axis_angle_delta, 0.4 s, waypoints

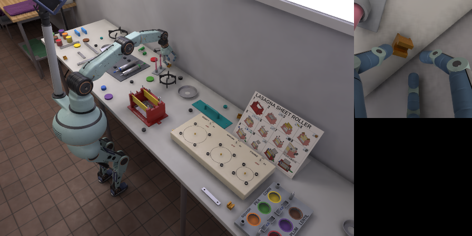R 747 25 54, 29 -3 -96, 94 18 28, 44, tips 0 -41 146, 17 10 147, -25 16 146. Base. Camera -577 -1367 1250, 51 51 -69, 70 -71 0

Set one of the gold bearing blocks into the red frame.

position: 0.0 0.1 -2.6; rotation: 0.22 -0.23 0.95 0.4; gripper: 4.4; thumb: 0.0 0.0 0.0; index: 0.0 0.0 0.0; middle: 0.0 0.0 0.0
base: 0.0 0.0 0.0
